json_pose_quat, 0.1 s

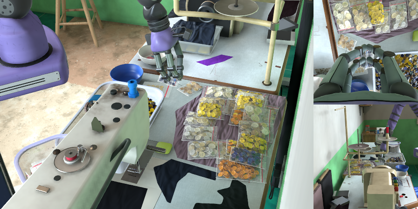R 445 -229 857, 17 -21 -96, -73 -68 3, 0, tips 18 -3 148, 18 9 149, -18 10 149, -18 -7 147. Camera 5 -1165 1532, 30 74 -60, 91 -41 -5
{"arm": {"position": [0.445, -0.229, 0.857], "rotation": [0.065, 0.910, -0.392, 0.119], "gripper": 0.000, "thumb": [0.018, -0.003, 0.148], "index": [0.018, 0.009, 0.149], "middle": [-0.018, 0.010, 0.149], "ring": [-0.018, -0.007, 0.147]}}

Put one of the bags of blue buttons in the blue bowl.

{"arm": {"position": [0.419, -0.184, 0.856], "rotation": [0.071, 0.908, -0.403, 0.092], "thumb": [0.018, 0.005, 0.145], "index": [0.018, -0.003, 0.144], "middle": [-0.018, -0.005, 0.143], "ring": [-0.018, 0.004, 0.144]}}
